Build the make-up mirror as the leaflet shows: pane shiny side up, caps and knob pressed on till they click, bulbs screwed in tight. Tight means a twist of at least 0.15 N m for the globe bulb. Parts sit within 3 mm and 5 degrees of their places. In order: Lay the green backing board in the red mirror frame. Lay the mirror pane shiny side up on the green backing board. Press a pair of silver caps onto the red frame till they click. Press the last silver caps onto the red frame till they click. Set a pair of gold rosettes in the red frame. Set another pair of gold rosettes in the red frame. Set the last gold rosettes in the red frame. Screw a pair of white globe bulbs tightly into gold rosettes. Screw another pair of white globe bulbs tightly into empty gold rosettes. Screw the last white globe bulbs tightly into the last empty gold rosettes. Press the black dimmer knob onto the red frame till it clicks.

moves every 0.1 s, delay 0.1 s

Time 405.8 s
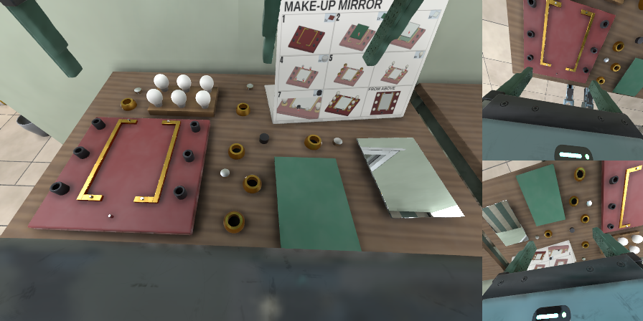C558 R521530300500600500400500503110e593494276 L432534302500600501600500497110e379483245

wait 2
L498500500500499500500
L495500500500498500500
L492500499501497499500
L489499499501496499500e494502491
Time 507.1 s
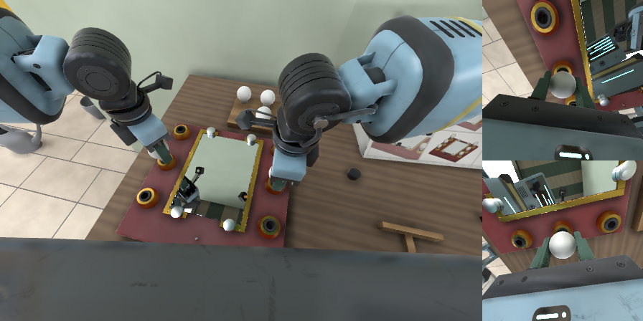C558 R519590291499600500536501593043e596525287 L450590308501600500558499419044e380528278

R501503500500545500500 L501501499500560501500e500500501
R501503500500545500500 L500501499500560501500
R501503500500545500500e500497500 L500501499500559501500
R501503500500545500500 L500501499500560501500
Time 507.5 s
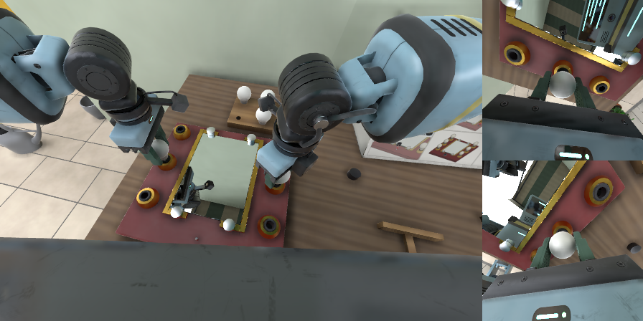C558 R519590291499600500586501552043e596525287 L450591308501600500475500403044e380529278

R501503500499545500500e501495499 L500501499500560500500
R501503500499545500500 L501501500500559500500e499502500
R501502500500545500500 L501501500500559501500
R501502500500544500500 L501501500500559501500
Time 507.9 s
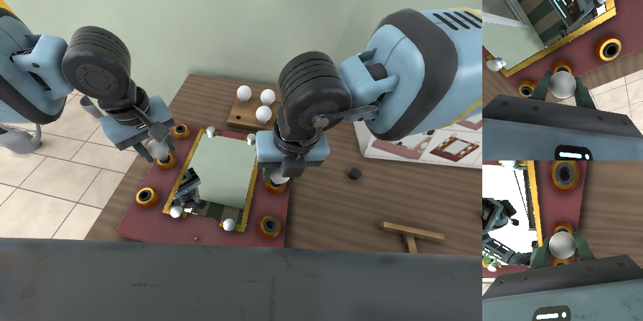C558 R519589291499600500599501488043e596522287 L450590307501600500409501458044e380529278

R501502500500544501500 L501501500499559500500e502500501
R501502500500545501500 L501501500499560501500
R501502500499545501500 L501501500500559501500
R501502500499538500510 L501501500500552501510
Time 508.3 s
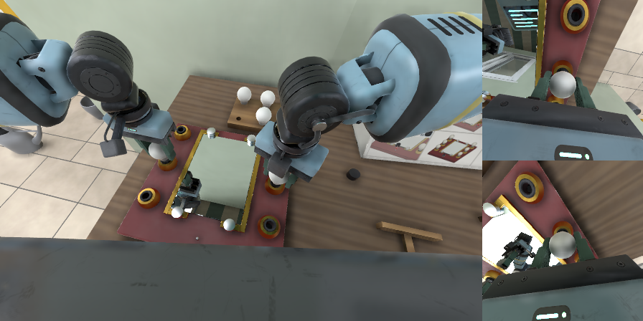C558 R519591291499600500571500430043e596522287 L450591308501600500410501543044e380531279

R501502500500502500509 L501501500500510501509e501497501
R501502500501464500500 L501500501500466500500
R500500500500445500500e501502500 L500499500501445500500
R500500500500441500500 L499500500500441500500
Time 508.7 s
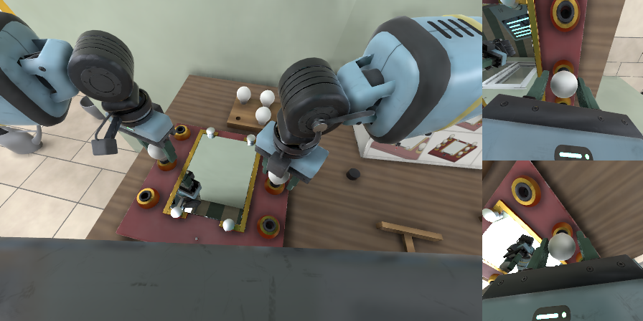C558 R519591291499600500590500457052e596523287 L451591308501600500402501519053e380530279

R500500500500441500500 L499500500500441500500e500498500
R500500500500441500500 L500500500500441500500
R500500500500440500500e499502500 L501500500500441500500e501495500
R500499500501441500500 L500500500500441500500
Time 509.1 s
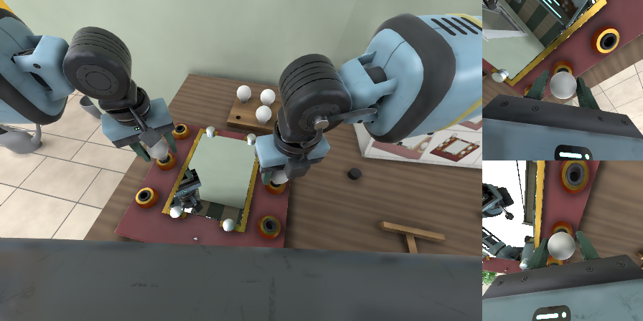C558 R519590290499600499591501542052e596524287 L451590307501600500423501437053e380529278

R500500500501441500500 L500500500500440500500
R500501500500441500500 L500501500500440500500e500498500
R500500500500441500500 L500500500500441500500
R500500500500441500500 L500500500500441500500
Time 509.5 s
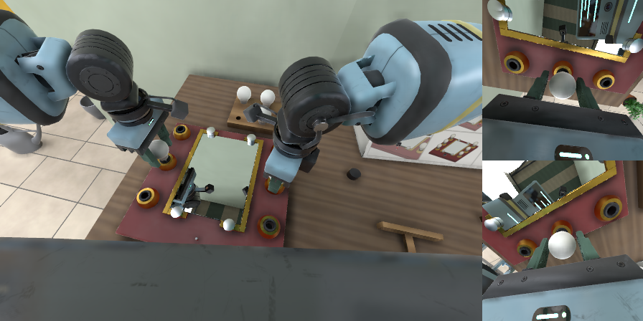C558 R519591291499600500526500597052e597526287 L451591308501600500500500400053e380529279

R500501500500440500500e500502500 L500501500500441500500e500499501
R500500500500441500500 L500500500501441500500
R500499500500441500500 L500499500501441500500
R500500500500441500500 L500500500500441500500e500498501
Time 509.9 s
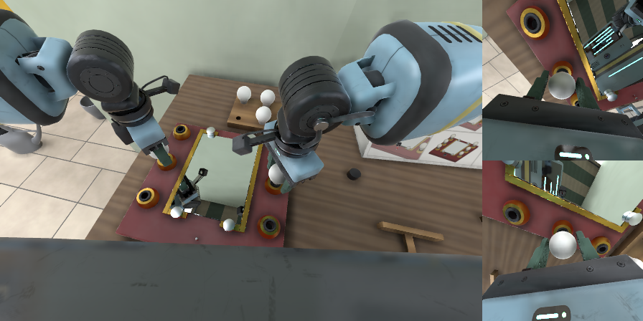C558 R519591291499600499441500581052e597528287 L451591307501600501577500436053e380528279

R500500501501442500500 L500500500500441499500
R500500500501441500500e500500500 L500500500500441499500e499496499
R500500499500440500500 L500500500500441500500
R500500500500441499500 L500500500500442500500
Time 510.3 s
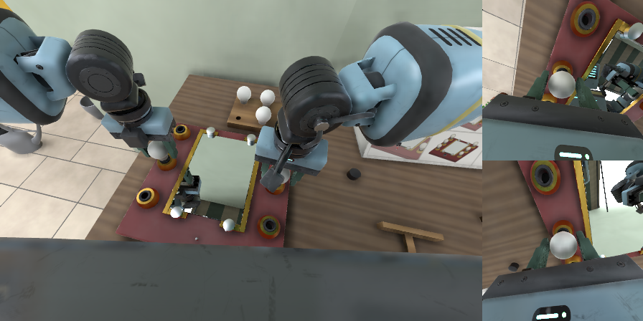C558 R519591291499600500400499506052e597529288 L451591308501600500598499519053e381527279

R501501500500442499500e499502501 L500500500500441500500e500498501
R500501500500442500500 L499500500500441500500
R500500500500441500500 L500500500501441500500e499496499
R500500500500449500488 L500500500501450500487
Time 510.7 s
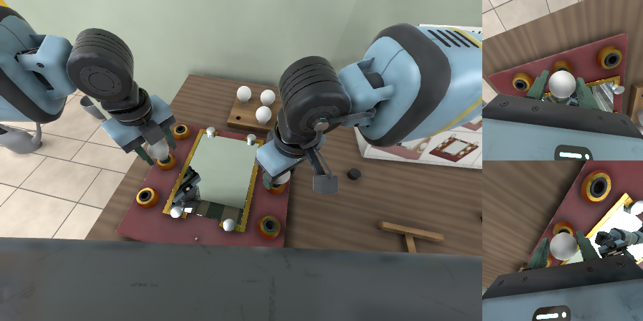C558 R519591291499600499431499427052e597530288 L451591307501600500548500588053e381526279

R500500500500490500500 L500500500500490500500
R500500500500533500500e499497500 L500501500500533500500
R500500501500555500500 L500501500500555500500e500502500
R501500501500560500500 L500501500499560500500
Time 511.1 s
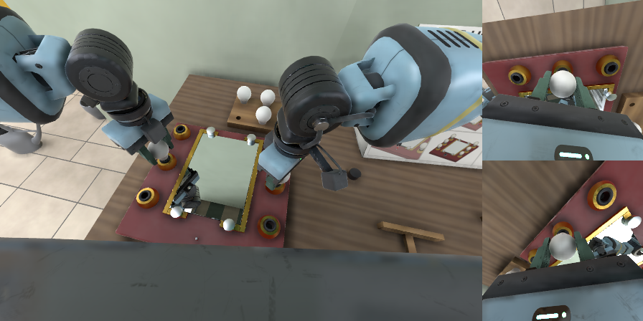C558 R519591290499600499410499456043e597530288 L451591307501600500577499564043e381527279

R501500501500561500496 L500501500499560500500e500501499
R501500501500560500500 L500501501500559501500
R501500502500560500500e499496500 L501501501500559501500
R502500502500560500500 L501501501499558501500e501501502
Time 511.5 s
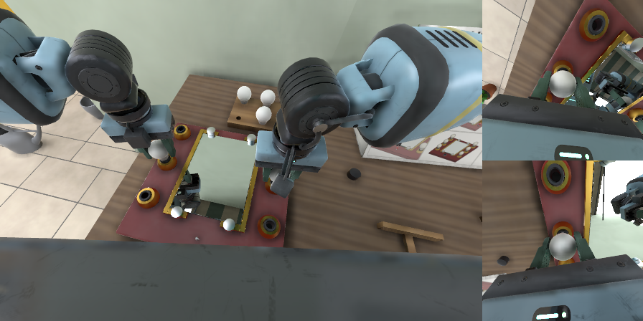C558 R519590290499600500405499531043e597528288 L450590307501600500600499493043e380528278

R502500501500560500500 L501501501500559501500
R502500501500560500500 L501501501500559501500e500499501
R503500501500561500500 L502501501500560501500
R503500501500561500500 L502501501500560501500
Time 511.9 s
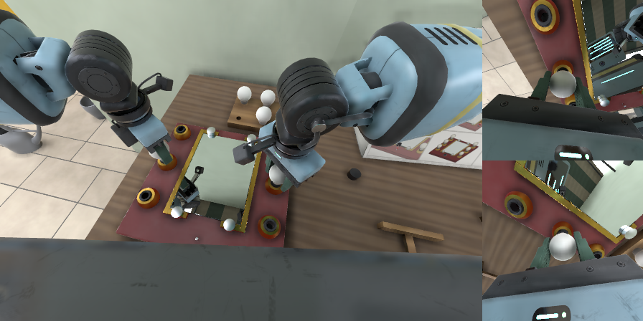C558 R519591291499600500464500593043e596527288 L450591307501600500558499418043e380528278

R503500501500560500500e502496499 L502501501500559500500e501501501
R503500500500560500500 L502501500500559500500
R503500500500559500500 L502501500500558500500
R503500499500559500500e502495498 L502501500500559500500e501501501
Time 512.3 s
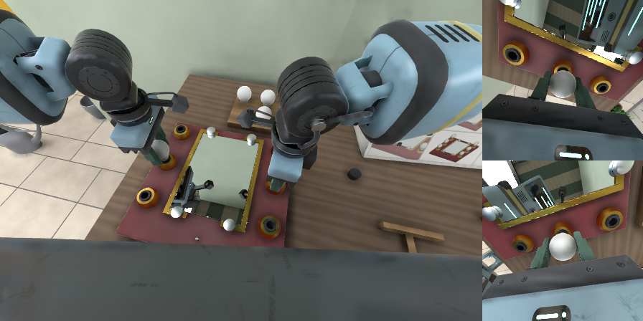C558 R519591291499600500558500582043e596526287 L450591307501600500464500407043e380529278

R503500499499560500500 L502501500500559500500
R503500499499560500500e500495499 L502501499500559500500
R503500498499560500500 L502501499500559500500
R502500498499560501500e501495499 L502501499500559500500e500500501
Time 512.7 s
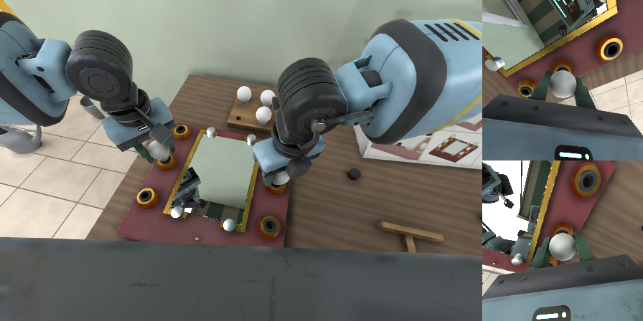C558 R519591291500600500598500518043e596525287 L450591308501600500409501458043e380530278

R502500498499560501500 L502501499500560500500
R501500498500560501500 L502501499500560501500
R501500498500560501500e501495499 L501501499500559501500e500501501
R501500498500556501500 L501501499500555501500
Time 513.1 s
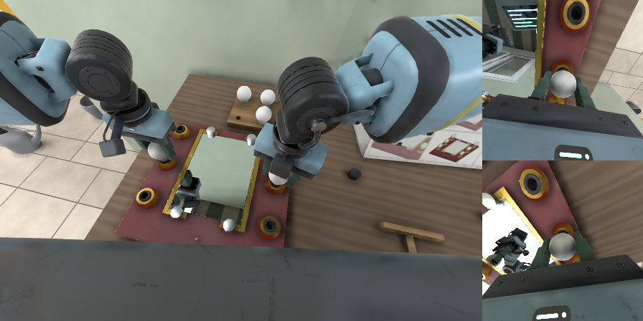C558 R519591291500600500576500436043e596522287 L450591308501600500410501543043e380530278

R500500498500535501500 L501501499500534501500
R500500499 L501501499500513501500
hold
hold
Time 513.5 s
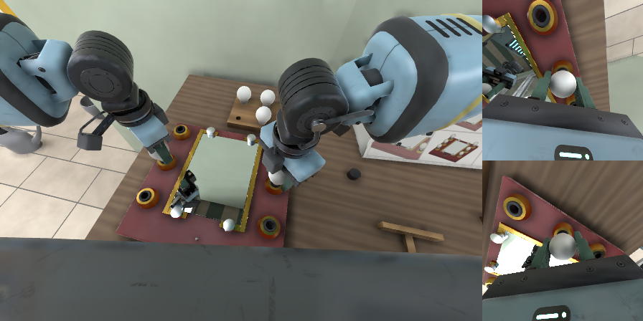C558 R519591291500600500554500416043e596522287 L450591308501600500428501569043e380531279

L500500500500500500500
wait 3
R500500499500477500510 L500500499500476500510
R500500499500454500509 L500500499500453500509
R500500499500444501500e502503500 L501500499500443500500e499499500
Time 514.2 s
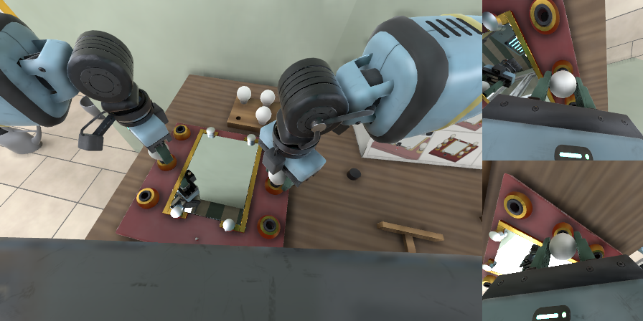C558 R519591291500600499571500430053e596523287 L450591307501600500413501550053e380531279

R500500500501442501500 L501500500501442500500
R500500501501441500500 L500500500501441500500e501495500
R500500500500441500500 L500501500500441500500
R500500500500441500500 L500500500500441500500
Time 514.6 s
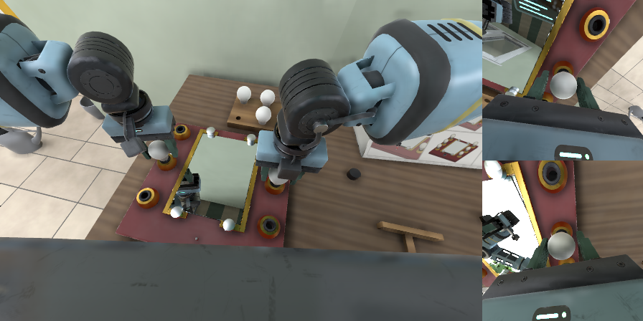C558 R519592291499600500600501509052e596525287 L451592308501600500406501466052e380530279

R500500500501441500500 L500500500500441500500e499500500
R500500501501441500500e500501500 L500500500500441500500
R500500500500441500500 L499500500500441500500
R500499500500442500500 L500499501500441500500
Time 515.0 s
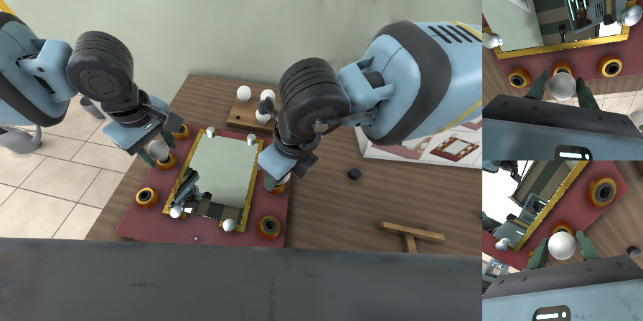C558 R519591291499600500557501582052e596526287 L451591308501600500466500406052e380529279

R500501500500441500500e500504500 L500501500500441500500e500498501
R500500500501441500500 L500500500501441500500
R500500500501441500500 L500500500501441500500
R500500500500441500500e500502500 L500500500500441499500e500499500
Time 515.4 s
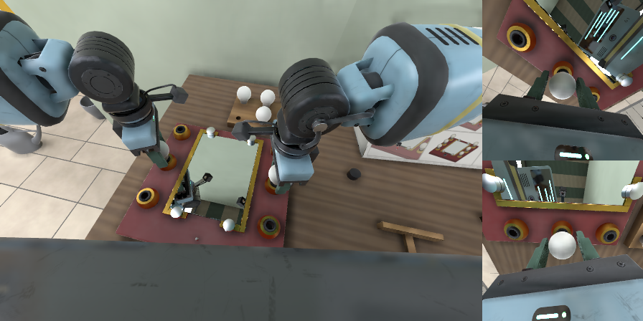C558 R519591291499600500473500596052e597528287 L450591307500600500550500414052e380529279

R500500500500441500500 L500500500500441499500
R500500500500441500500 L500500500500441500500
R500500500500441499500e499502501 L500500500500441500500e499497501
R500500500501441499500 L500500500500441500500
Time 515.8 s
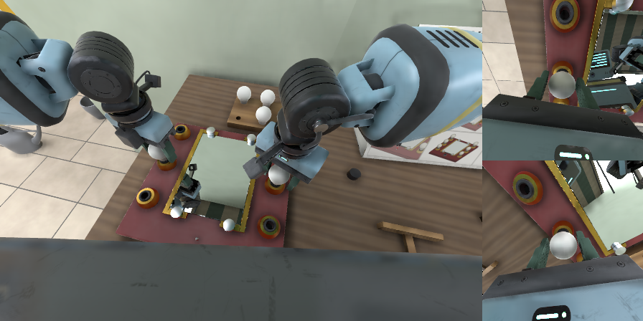C558 R519591291499600499409499541052e597529288 L451591308501600500599499483052e380528279

R500500500500441500500e500501500 L500499500501441500500
R501500500500441500500 L500500499501441500500
R501501500500441500500 L500500500500441499500e501497499
R500501500500441500500 L500501500500441499500
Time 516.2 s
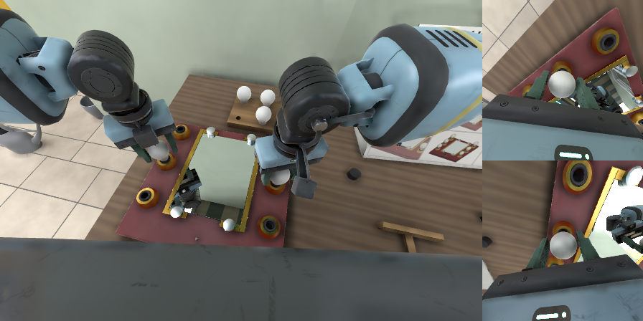C558 R519591291499600500410499456052e597530288 L451591307500600500576500566052e380528279

R499499501501446500487 L500500500500446500487
R500500500500485500500e499498500 L500500499500485500500
R500500500500531500500 L500500500500531500500
R501500500500554500500 L500500500500554500500e499500500
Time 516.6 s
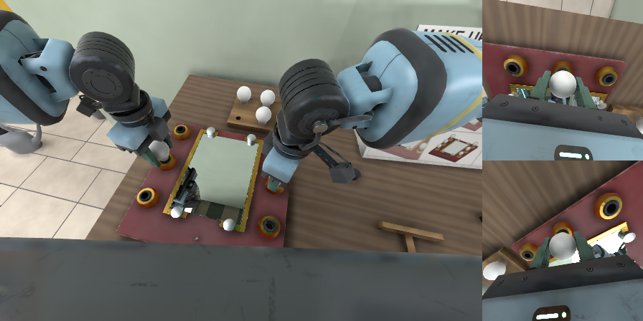C558 R519592291499600499437499422043e597530288 L451592307501600500541500591044e381528279

R501500501500559500500 L500500500500559500500
R501500501499560500500e499497500 L500500501500560500500e500499501
R501500501499561500500 L500500501500560500500
R501500501500560500500 L500500501500559500500
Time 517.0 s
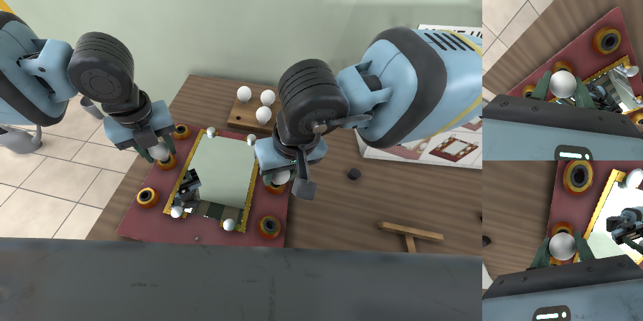C558 R519591290499600499400499496043e597529288 L450591307501600500596499528043e380528278

R501500501500560500500e501496499 L501500501500559501500e501502502
R502500501500560500500 L501500501500559501500
R502500501500560500500 L501500501500560500500e502498501
R502500501500559500500e502495499 L501500501500559501500
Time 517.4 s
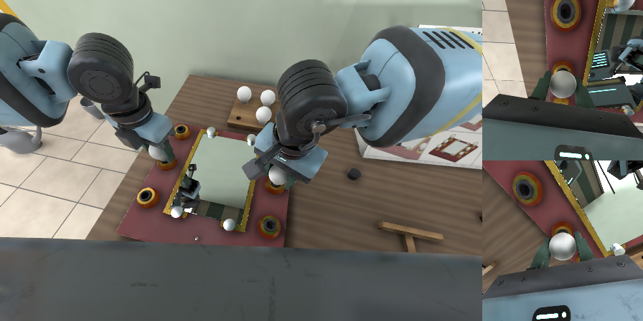C558 R519592291499600500434500575043e597529288 L450592307501600500583499444043e380529278

R502500501500560500500 L502500501500559501500
R502500500500560500500 L502500501500559500500
R502500500500561500500e500497500 L502500500500560500500
R502500500500559500500 L502500500500559500500e501503501
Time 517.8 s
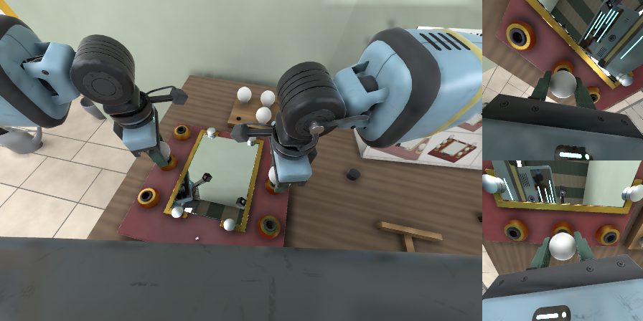C558 R519592291499600500516500599043e596528288 L450592308501600500509500400043e380531279

R502500500500559500500 L502500500500559500500
R502500499500559500500 L502500500500559500500e502499501
R502500499500560500500 L502500499500559500500
R502500499499560501500 L502500499500559500500e502499501
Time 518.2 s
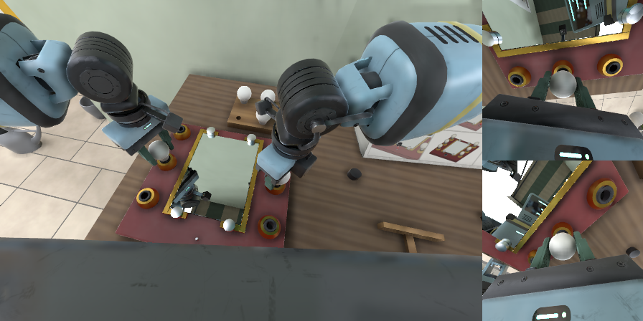C558 R519592291499600500586500551043e596525287 L450592308501600500429501429043e380530278

R502500499499559501500 L502500499500559500500
R502500499499560501500e499496499 L502500499500560501500
R501500499500559500500 L501500499500559501500
R501500499500559500500 L501500499500559501500
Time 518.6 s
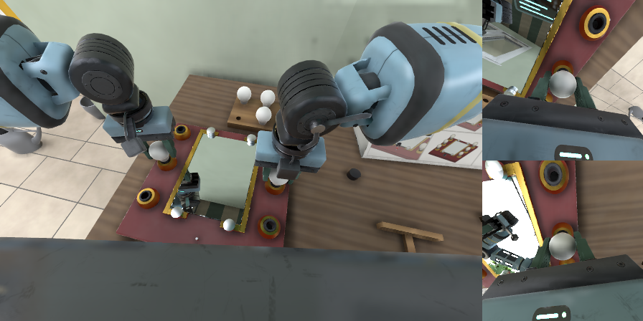C558 R519592291499600500594500466043e596525287 L450593308501600500400501509043e380532279

R501500499500554501510e499497499 L501500499500554501510e501499501
R501500499500515501509 L501500499500517501509
R501500499500470500500 L500500499500475501500
R500500500500447500500e500501500 L500500500500453500500
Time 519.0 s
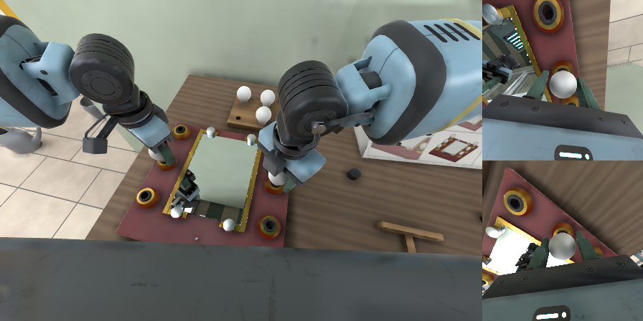C558 R519592291499600500571501430052e596524287 L451592308501600500415501552052e380531279

R499500501500442500500 L500500500500448500500
R499500500500441500500 L500500500500447500500e500497500
R500501500500441500500 L500500500500447500500
R500500500501441500500 L500500500500448500500
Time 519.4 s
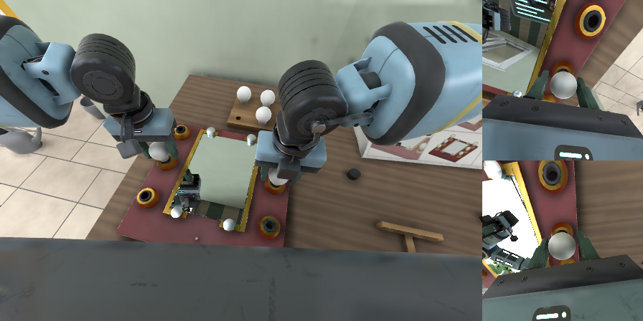C558 R519592291499600499600501508052e596526288 L451592308501600500402501478052e380531279

R501500500501441500500 L500501500500447500500e498498499
R500500500500441500500 L500500500500447500500
R500500500500441500500e501501500 L500499500501448500500
R500500500500441500500 L500500500500447500500e500498500
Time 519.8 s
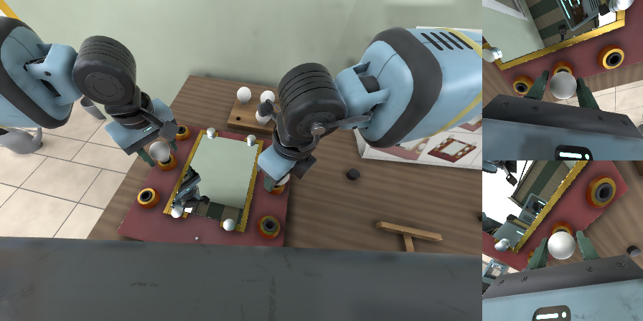C558 R519593291499600499557501582052e596528288 L451593308501600500446500416052e380531279

R500499500500441500500 L500500500500447499500
R500500500500441500500 L500500500501448500500
R500501500500440500500 L500501500500447500500
R500500500501440500500e500502500 L500500500500447500500e499497500
